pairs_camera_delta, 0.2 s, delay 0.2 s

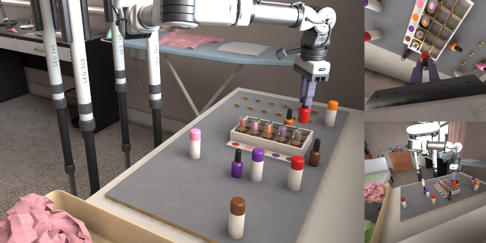R 352 -61 982, 1 90 43, -15 -43 89, 15. Base. Camera 540, 0 -90 -43

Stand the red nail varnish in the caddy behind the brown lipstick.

position x=-2 y=+23 z=+12 rotation rx=+0.0 ry=-0.1 rz=-0.8 grip=-5 | base forward=+0 left=+0 turn_left=+0.0
